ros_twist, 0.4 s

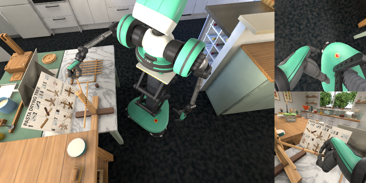R 425 -432 975, 40 45 -80, 90 -36 24, 0, tips 17 34 107, 19 54 109, 7 44 68, -10 41 60, -21 40 55. L -1 282 520, -5 -69 -72, -48 -62 62, 96, tips 15 12 123, 21 -106 124, 4 -106 125, -13 -107 122, -28 -104 102. Base. Camera 579 313 1718, -40 -35 -85, -63 78 -3

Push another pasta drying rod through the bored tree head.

right_twist: {linear: {x: 0.044, y: 0.107, z: 0.003}, angular: {x: -0.11, y: 0.04, z: -0.03}}
right_gripper: {position: 0.000}
right_thumb: {thumb_x: 0.000, thumb_y: 0.000, thumb_z: 0.000}
right_index: {index_x: 0.000, index_y: 0.000, index_z: 0.000}
right_middle: {middle_x: 0.000, middle_y: 0.000, middle_z: 0.000}
right_ring: {ring_x: 0.000, ring_y: 0.000, ring_z: 0.000}
right_little: {little_x: 0.000, little_y: 0.000, little_z: 0.000}
left_twist: {linear: {x: 0.000, y: 0.000, z: 0.000}, angular: {x: 0.00, y: 0.00, z: 0.00}}
left_gripper: {position: 0.096}
left_thumb: {thumb_x: 0.000, thumb_y: 0.000, thumb_z: 0.000}
left_index: {index_x: 0.000, index_y: 0.000, index_z: 0.000}
left_middle: {middle_x: 0.000, middle_y: 0.000, middle_z: 0.000}
left_ring: {ring_x: 0.000, ring_y: 0.000, ring_z: 0.000}
left_little: {little_x: 0.000, little_y: 0.000, little_z: 0.000}
cmd_vel: {linear: {x: 0.000, y: 0.000}, angular: {z: 0.000}}
